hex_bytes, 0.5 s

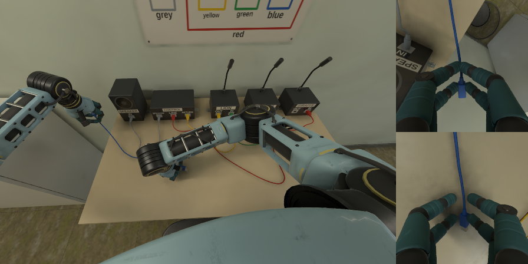R -92 557 220, 11 95 30, 33 -32 89, 14, tips 19 -15 131, 19 15 131, -19 16 131, -19 -15 131. L -434 468 401, -12 95 30, -84 6 -53, 0, tips 18 2 130, 19 -7 131, -19 -11 130, -19 11 131. Base. Head -17 55. Camera 580, 0 82 57, 100 0 0

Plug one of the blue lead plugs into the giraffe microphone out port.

7FA88584F9C27FF7FCDDC800800800800800800800800800800800800800800800800800800FFF800800800800800800800800800800800800800800800800800
